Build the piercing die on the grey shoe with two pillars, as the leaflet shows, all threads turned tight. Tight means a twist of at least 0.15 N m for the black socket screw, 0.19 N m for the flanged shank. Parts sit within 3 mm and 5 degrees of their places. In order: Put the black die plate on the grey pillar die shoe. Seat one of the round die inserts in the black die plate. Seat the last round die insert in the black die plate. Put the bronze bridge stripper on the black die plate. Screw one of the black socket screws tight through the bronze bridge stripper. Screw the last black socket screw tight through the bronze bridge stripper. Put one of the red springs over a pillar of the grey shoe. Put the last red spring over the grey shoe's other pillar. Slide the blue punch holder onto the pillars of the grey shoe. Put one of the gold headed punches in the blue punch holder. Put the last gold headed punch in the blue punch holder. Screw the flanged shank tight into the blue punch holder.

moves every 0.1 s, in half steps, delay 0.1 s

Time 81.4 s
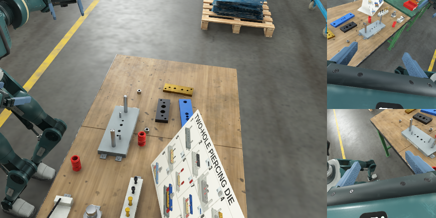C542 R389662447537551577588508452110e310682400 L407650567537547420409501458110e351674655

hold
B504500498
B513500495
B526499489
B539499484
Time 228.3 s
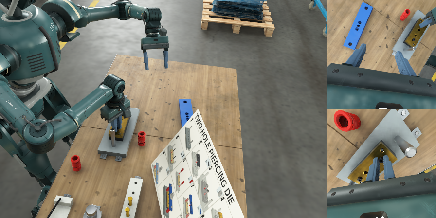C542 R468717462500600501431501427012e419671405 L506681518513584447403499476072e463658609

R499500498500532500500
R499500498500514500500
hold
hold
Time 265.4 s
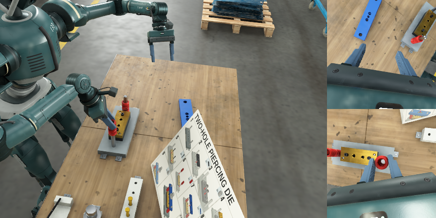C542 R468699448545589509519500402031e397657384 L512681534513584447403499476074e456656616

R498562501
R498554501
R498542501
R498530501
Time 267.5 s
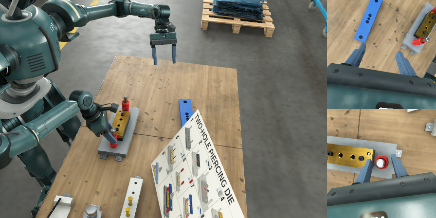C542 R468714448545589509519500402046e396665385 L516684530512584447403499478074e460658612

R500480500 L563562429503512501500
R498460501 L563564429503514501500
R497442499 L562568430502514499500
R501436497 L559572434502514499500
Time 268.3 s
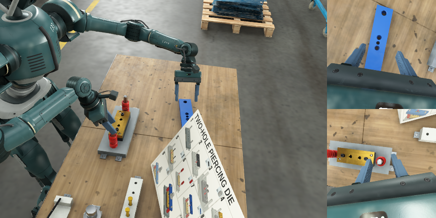C542 R468698445545589508518500402046e395658383 L540713502500586448400498497074e478669573

R525488391500516500500 L503526494
R528494387500518500500
R529502385500520500500e468490488
R529506385499520498500
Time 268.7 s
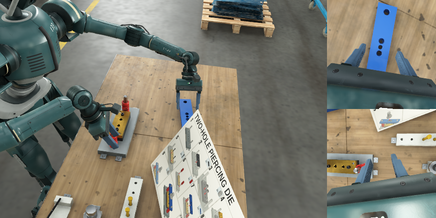C542 R474695422546589504507501400046e386656379 L541720499501586449400499498074e478671569

R531512385499520498500
R531520388500518500500
R529532401500516500500
R528540420497512499500
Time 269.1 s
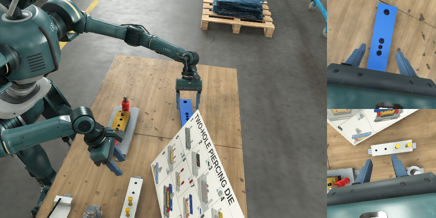C542 R480697397546589497492501400046e383656378 L542720500501586449400500497074e478671569

R522544450497506499500
R516542479499504498500
R507524496
hold
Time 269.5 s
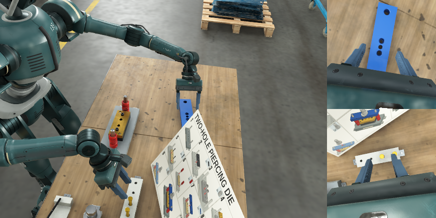C542 R486706384546588494486501401046e385659379 L542720500501586449400500497074e478671569

R500500500
hold
L500504500
L501514495500498500500
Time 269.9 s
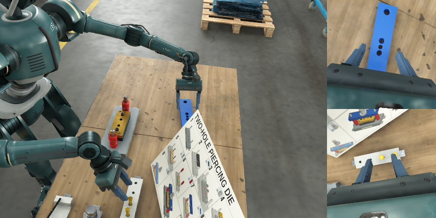C542 R486707384547588493485500401046e385660379 L542720500501586449400500497074e478671569

L502528487
L501536486500498500500
L500534488
L501528493
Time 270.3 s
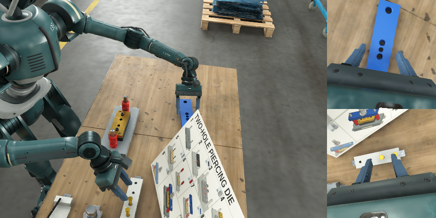C542 R486707384547588493485500401046e385660379 L542726497501586449400499496074e478673567

L501522495
L500512496
hold
L500500500
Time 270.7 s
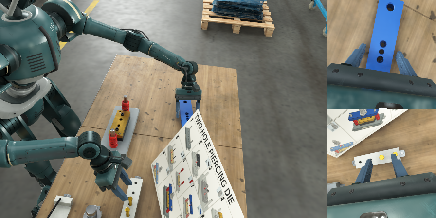C542 R486707384547588493485500401046e385660379 L542730496502586449400499496074e477675564

hold
L500500500500500500460
L500500500500500500460
L500500500500500500460
L500500500500500500460
L500500500500500500460
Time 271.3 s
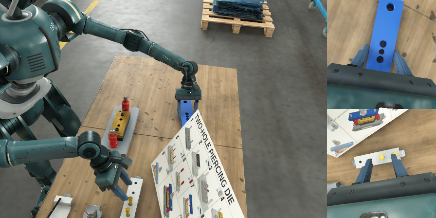C542 R486707384547588493485500401046e385660379 L542730496502586449400500496056e477675564

L500500500500500500490
L500500500500500500490
L500500500500500500490
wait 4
L495476499
L484452496
L459422484497504499500
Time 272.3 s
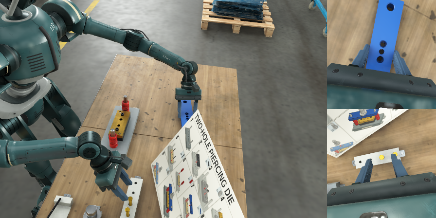C542 R486708384546588493485500401046e385660379 L541730496502586449400499496056e477675565

L430406473495506499500
L408406472496508498500
L400416470497508499500
L398426466496510500500
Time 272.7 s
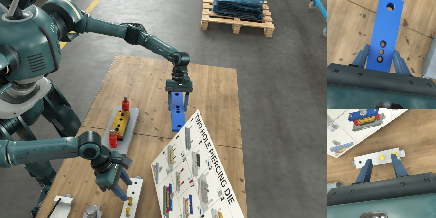C542 R486707384546588494485500401046e385660379 L527714492500586450400500499056e477671576

L392436465496510500500
L391440466497510499500
L390444464497510499500
L387450463497510499500
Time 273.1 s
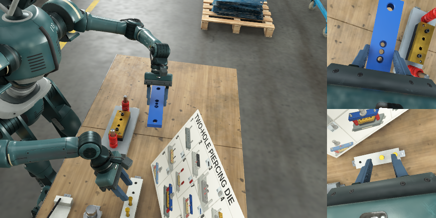C542 R486707384546588494485500401046e385660379 L504703484497586450400500506056e476669580

L389458462496508500500
L394472464496508500500
L404486469
L435504479497504499500
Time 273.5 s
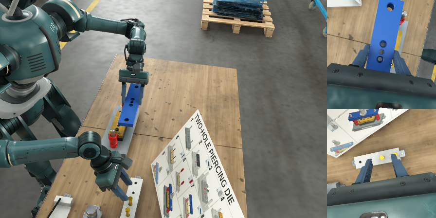C542 R486707384546588493485500401046e385660379 L480696476494586450401500512056e478668577

L466516489
L489512497498502501500
hold
hold
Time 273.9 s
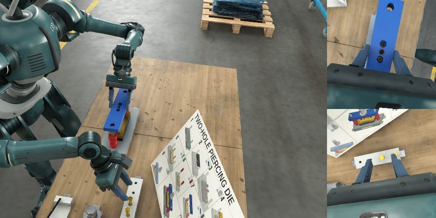C542 R486707384546588493485500401046e385660379 L470700473493586450401500514056e478671574

hold
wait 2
L501492502
L501498502496500500500
L499502503
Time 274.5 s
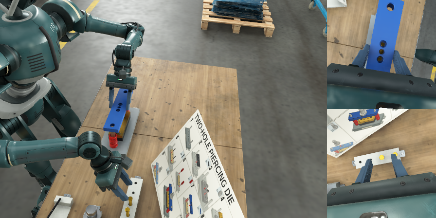C542 R486707384546588494485500401046e385660379 L470700473493586450401500514056e478671574

L498500501
L498498501
L498500501
L499502503
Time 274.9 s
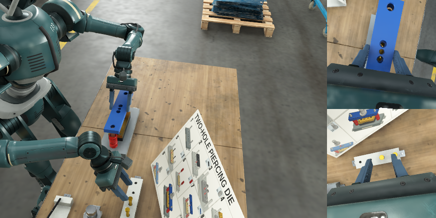C542 R486707384546588494485500401046e385660379 L471702473493585449401500514056e477672575

L499504503
L499502503
L499500503
L501500502
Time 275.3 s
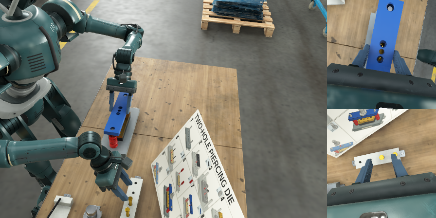C542 R486707384546588494485500401046e385660379 L470705473493585449401500514056e477673575

L501502502
L499502503
L499500503
L499500503
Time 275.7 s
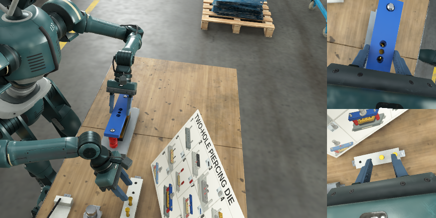C542 R486707384547588494485500401046e385660379 L470707473493586449401500514056e476674575

L501500502
L501500502
L499500503e501494502
L499500503
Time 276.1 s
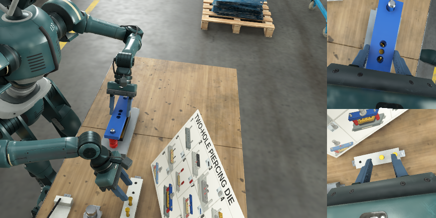C542 R486707384547588494485500401046e385660379 L470709473493585448401500514056e476675575

hold
hold
R498500501500500500482 L500504500500500500516
L500500500
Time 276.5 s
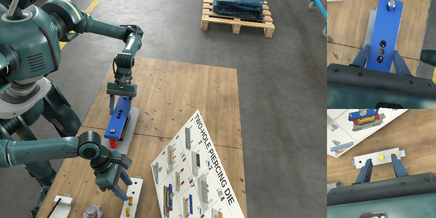C542 R486707384547588493485500401046e385660379 L470709473493585448401500514056e476675576

R500500500 L500500500498500501500
R502502499 L500496500
R505514501 L498480501
R511530503 L503458505502498499500
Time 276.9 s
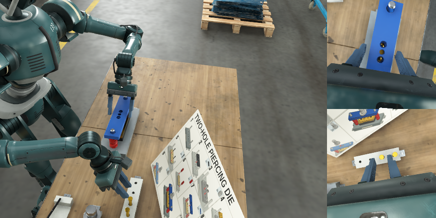C542 R486708384547588493485500401028e385660379 L471709473492584447401500514072e476675576

R512534500498500501500 L516444523500496500500
R510532501 L531440547500492500500
R507526501500500500500 L546446568500488500500
R504520500 L558454582500486500500
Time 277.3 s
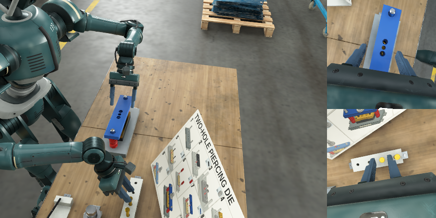C542 R488714385546588493485500401028e388663381 L474698478495584447401500510072e476669580

R503512501 L562462589498484501500
L564470592498482501500
L564474592500480500500
L565476594500480500500
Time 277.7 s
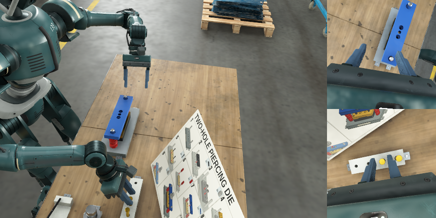C542 R489717385546588493485500401028e389664381 L487689497501584445400500498072e470664598

L568480595500480500500
L567482593500482500500
L562484589500486500500
L556486583500488500500
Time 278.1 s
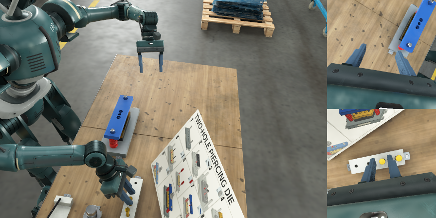C542 R489717385546588493485500401028e389664381 L502684519509583446401500483072e461659611

L546488564500490500500
L530492545
L516498523502498499500
hold
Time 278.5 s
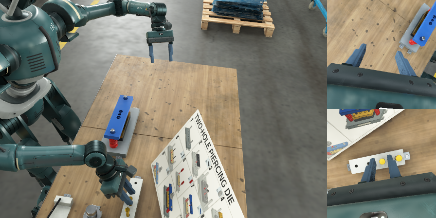C542 R489717385546588493485500401028e389664381 L512681533513583446403499476072e456657616

hold
hold
R500500500500500500472
hold
hold
